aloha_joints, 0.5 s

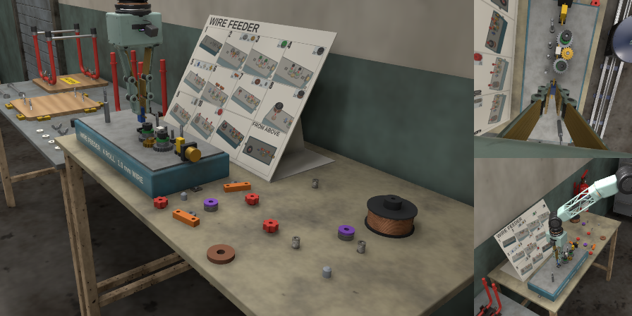R joints -30 51 77 -1 53 -60, 837 460 968, 0 -1 -100, -100 0 0, 12. Torso joints 157. Base. Camera 309 -644 1308, 57 73 -38, 79 -61 1
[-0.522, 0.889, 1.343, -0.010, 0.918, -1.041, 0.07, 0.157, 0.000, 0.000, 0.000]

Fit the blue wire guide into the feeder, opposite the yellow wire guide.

[-0.519, 0.894, 1.357, -0.003, 0.893, -1.045, 0.00, 0.157, 0.000, 0.000, 0.000]
